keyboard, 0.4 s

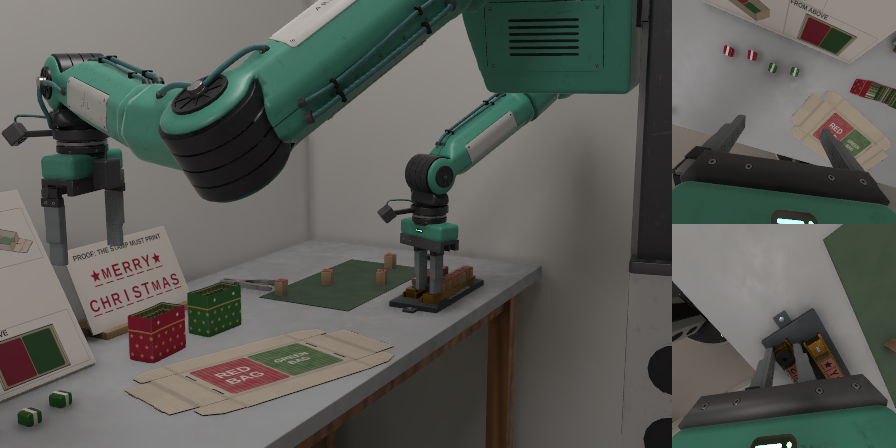R 169 442 1680, 0 100 0, -60 0 80, 28. L -320 252 1168, 0 100 0, 35 0 94, 110. Base. Camera 486, 0 19 98, 100 1 0

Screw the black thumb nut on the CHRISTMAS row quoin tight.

R> d5 s4 q47
